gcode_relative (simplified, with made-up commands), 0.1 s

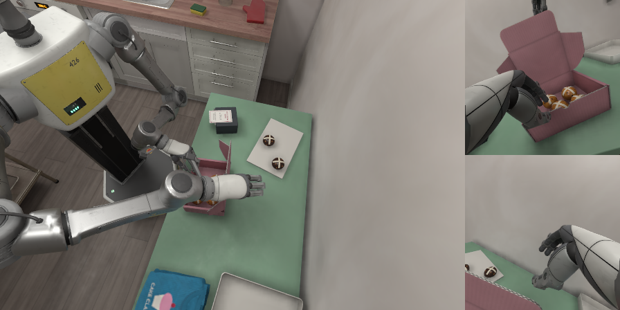R 777 39 335, 22 48 -85, 82 38 42, 55, tips 13 15 134, 25 87 135, 6 87 135, -12 87 131. L 518 51 103, 42 -9 -90, -84 -41 -35, 21, tips 16 -32 134, 26 -69 135, 7 -69 136, -11 -43 71. Base. Camera 829 -201 976, -19 41 -89, 85 52 6

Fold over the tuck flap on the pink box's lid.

T1 G91 G1 X-8.0 Y14.0 Z-1.3
T2 G91 G1 X1.0 Y-0.2 Z-8.4 A0.0 B0.0 C0.0 S21.0
